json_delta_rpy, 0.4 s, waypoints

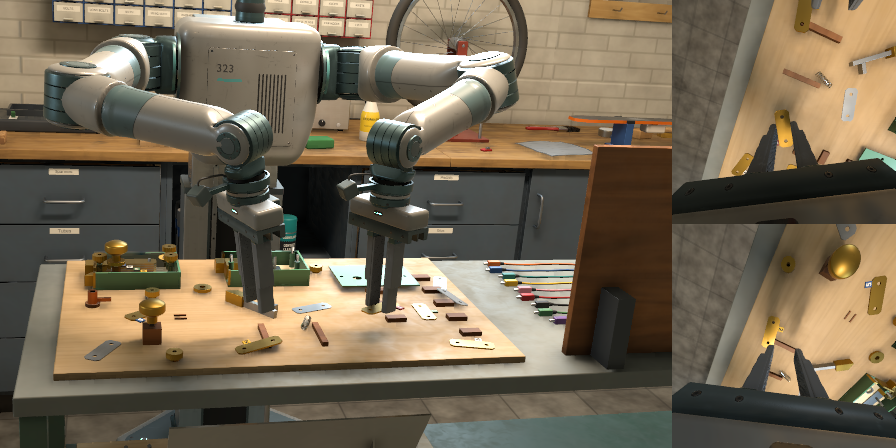R 719 -65 962, -6 15 -99, -94 -33 1, 38. L 711 137 950, 1 0 -100, -86 -50 -1, 25. Base. Camera 2021 -291 1481, -93 24 -28, 23 97 7

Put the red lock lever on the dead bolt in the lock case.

{"right": {"position": {"x": 34.8, "y": 1.6, "z": -32.5}, "rotation": {"roll": 0.7, "pitch": -0.4, "yaw": -7.7}}, "left": {"position": {"x": -117.0, "y": -53.7, "z": 14.6}, "rotation": {"roll": -0.2, "pitch": 0.1, "yaw": -12.1}, "grip": 0.12}, "base": {"forward": 0.1, "left": -0.1, "turn_left": 0.0}}
